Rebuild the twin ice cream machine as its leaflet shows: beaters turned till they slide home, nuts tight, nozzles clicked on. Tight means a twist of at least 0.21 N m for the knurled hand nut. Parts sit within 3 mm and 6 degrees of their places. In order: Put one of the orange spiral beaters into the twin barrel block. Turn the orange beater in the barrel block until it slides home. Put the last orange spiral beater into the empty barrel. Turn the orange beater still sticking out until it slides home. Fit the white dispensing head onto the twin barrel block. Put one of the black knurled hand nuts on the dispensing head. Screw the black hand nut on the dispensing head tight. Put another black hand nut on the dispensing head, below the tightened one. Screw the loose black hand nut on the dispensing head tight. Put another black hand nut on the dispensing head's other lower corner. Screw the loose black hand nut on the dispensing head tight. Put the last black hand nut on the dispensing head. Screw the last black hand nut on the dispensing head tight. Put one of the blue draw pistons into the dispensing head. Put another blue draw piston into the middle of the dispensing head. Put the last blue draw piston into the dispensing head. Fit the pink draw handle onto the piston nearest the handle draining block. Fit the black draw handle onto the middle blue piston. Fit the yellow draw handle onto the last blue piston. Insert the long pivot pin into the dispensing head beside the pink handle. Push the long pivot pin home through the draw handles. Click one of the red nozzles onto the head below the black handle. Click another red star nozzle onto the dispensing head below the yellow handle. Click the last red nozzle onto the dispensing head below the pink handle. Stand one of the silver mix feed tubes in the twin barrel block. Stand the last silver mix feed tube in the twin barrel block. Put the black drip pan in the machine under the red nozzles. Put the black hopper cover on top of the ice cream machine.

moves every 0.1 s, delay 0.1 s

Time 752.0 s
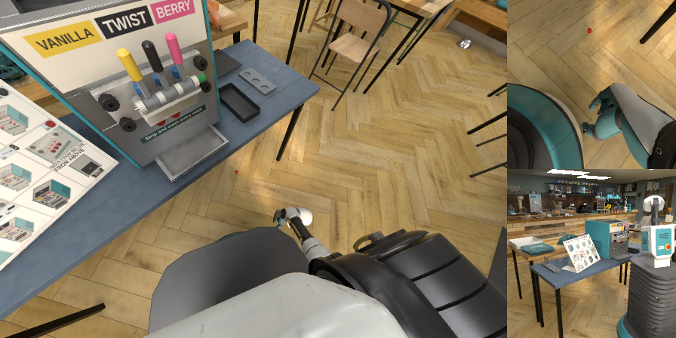C563 R546738289472583451489547587017t515525625i515570625m506543574r490540567l479539560e562627239 E480552

B501474535
B501468544
B502463551
B503458558
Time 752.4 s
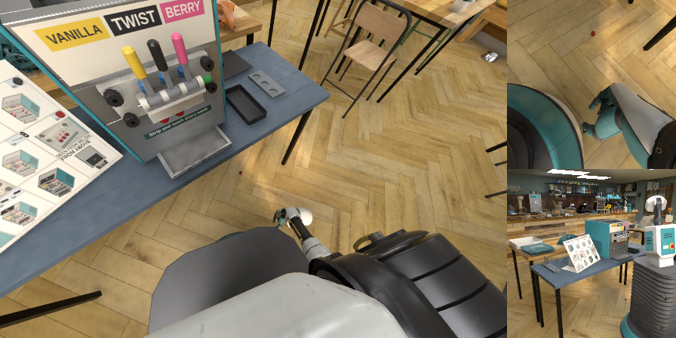C563 R546738289471583452489547587017t515525625i515570625m506543574r490540567l479539560e563627241 E480552

B503454564
B503450570
B504447574
B504443579
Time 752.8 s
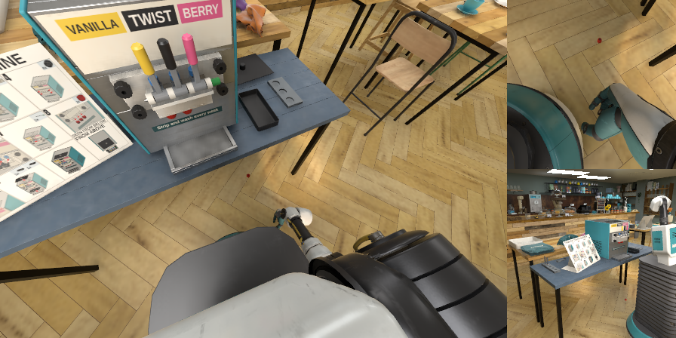C563 R546738289472583452489547587017t515525625i515570625m506543574r490540567l479539560e563627241 E480552

R500499500 B505442581
B505441582
B505440583
B505441582
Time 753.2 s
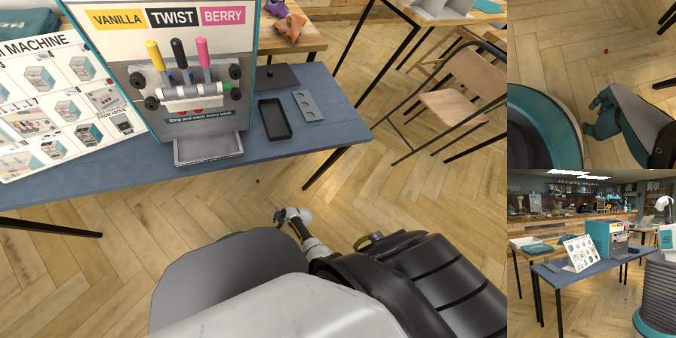C563 R546738289471583452489547587017t515525625i515570625m506543574r490540567l479539560e563627241 E480552

B505442580
B504444578
B504447574
B504450570
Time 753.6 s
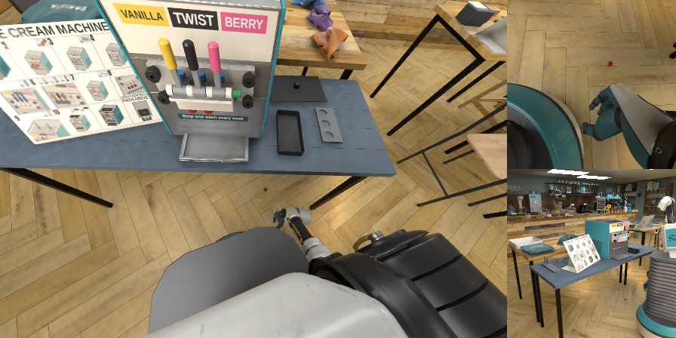C563 R545738289471583451489548587017t515525625i515570625m506543574r490540567l479539560e562627241 E480552

B503454564
B502459558
B502464550
B501469542
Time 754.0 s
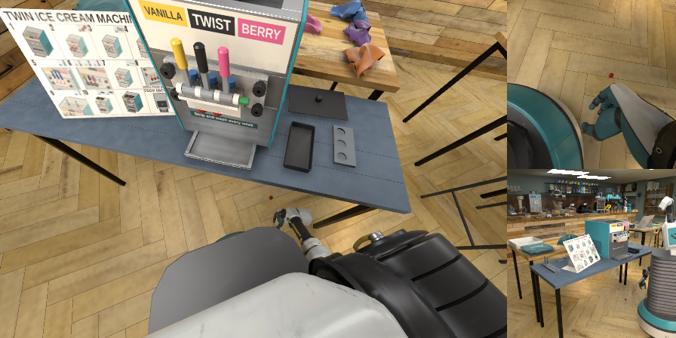C563 R545738289471583451489548587017t515525625i515570625m506543574r490540567l479539560e561627239 E480552

B501475535
B501481526
B500488517
B500495508
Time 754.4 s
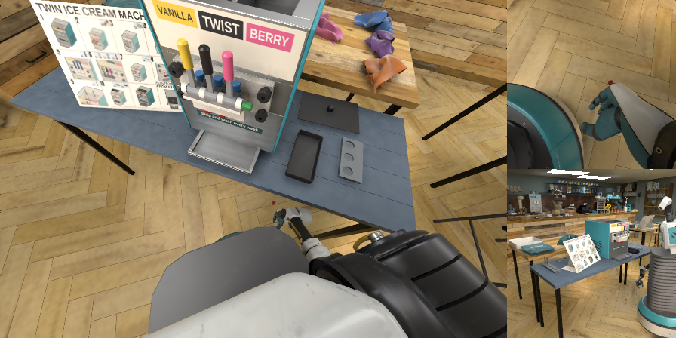C563 R545738288471583451489548587017t515525625i515570625m506543574r490540567l479539560e560627238 E480552

hold
hold
hold
hold
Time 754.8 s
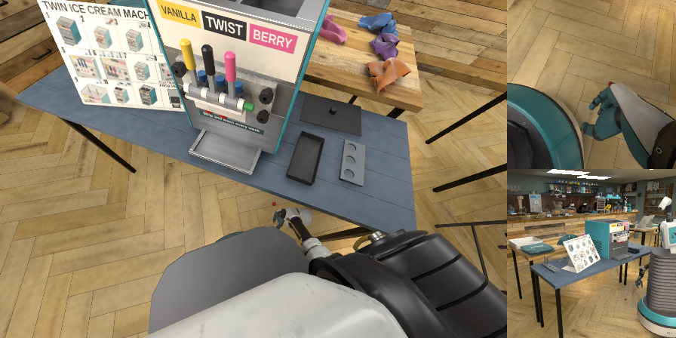C563 R546738289472583451489548587017t515525625i515570625m506543574r490540567l479539560e561627238 E480552

hold
hold
hold
R500500499
R500505498e500506500
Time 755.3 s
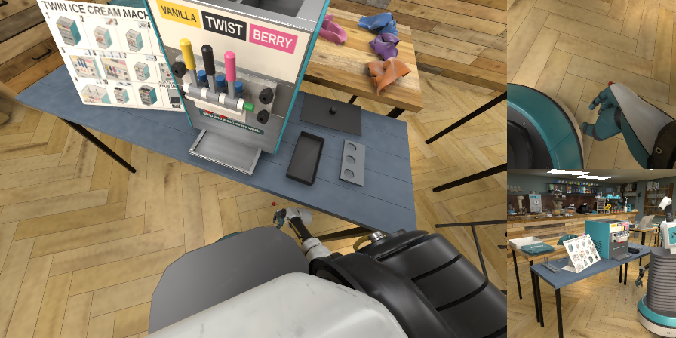C563 R546738289472583451489548587017t515525625i515570625m506543574r490540567l479539560e561627238 E480552

R500512497e501514499
R500520496499500500500e502521498
R501525497e501525501
R501528498e500526504
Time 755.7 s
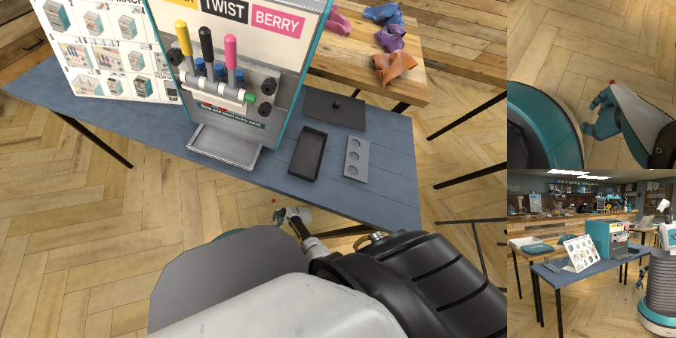C565 R548738283471582451489548587017t515525625i515570625m506543574r490540567l479539560e562625234 E480552

R500525499500500499500e500525501
R500521499e502525498
R500520499500500500500e503524497
R500521499e503525498
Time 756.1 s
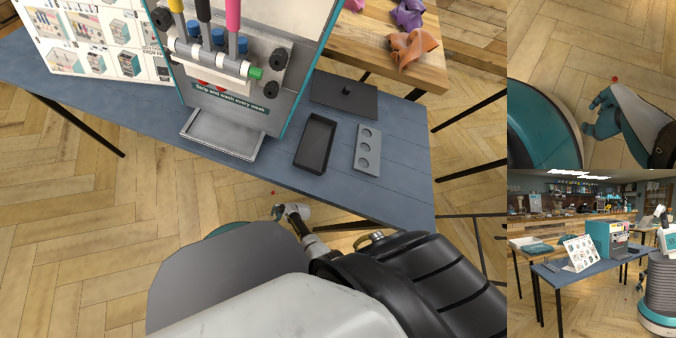C568 R550736276472582450490549587017t515525625i515570625m506543574r490540567l479539560e565623227 E480552

R500521500e503525499
R500519500e504524497
R500519500e504524497
R500520500e503525498
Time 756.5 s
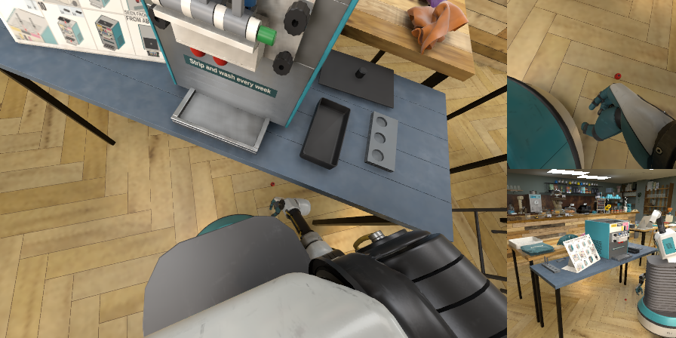C571 R553732269471582451491549587017t515525625i515570625m506543574r490540567l479539560e568620219 E480552

R500520500e503525498
R499520501e503524498
R499519502e503524498
R499518503e504524498
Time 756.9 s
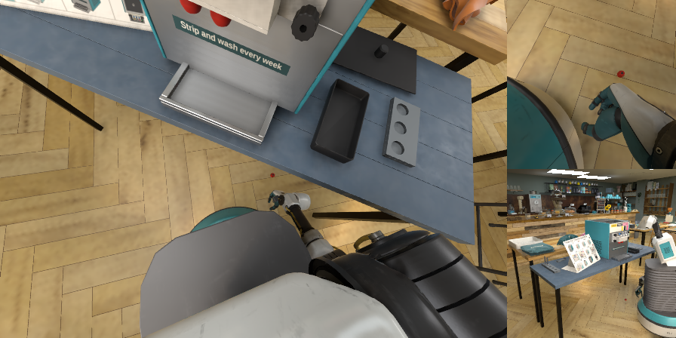C574 R555727262471582451492549587017t515525625i515570625m506543574r490540567l479539560e571616211 E480552

R499514503501500500500e506523495
R498508503e505517495
R498501503501500501500
R499498503
